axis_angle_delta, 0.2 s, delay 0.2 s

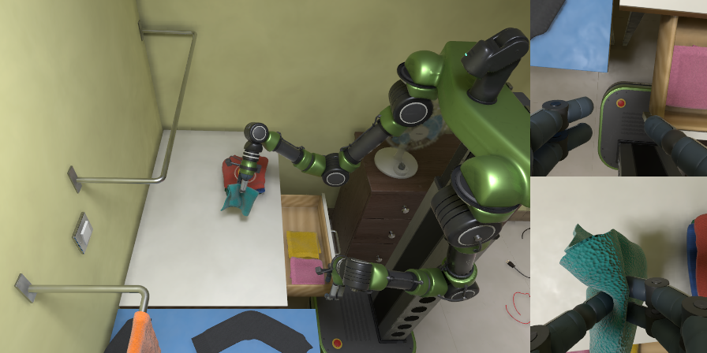R 612 -203 998, 21 0 -98, -6 -100 -1, 4, tips 0 -12 144, 12 10 146, -12 9 146. L 308 164 913, 14 0 -99, -1 -100 -1, 41, tips 0 29 145, 12 -28 147, -12 -28 146. Base. Camera 596 730 2075, -5 -68 -73, -100 3 5

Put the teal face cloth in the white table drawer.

right position: -3.3 -1.5 -1.0; rotation: -0.85 -0.45 0.29 4.5; gripper: 0.0; thumb: 0.0 3.1 -1.9; index: 0.0 -2.5 -1.3; middle: 0.0 -2.4 -1.3
left position: 0.0 0.0 0.0; rotation: 0.86 0.43 0.27 0.1; gripper: 4.0; thumb: 0.0 0.1 0.0; index: 0.0 0.0 0.0; middle: 0.0 0.0 0.0
base: 0.0 0.0 0.0
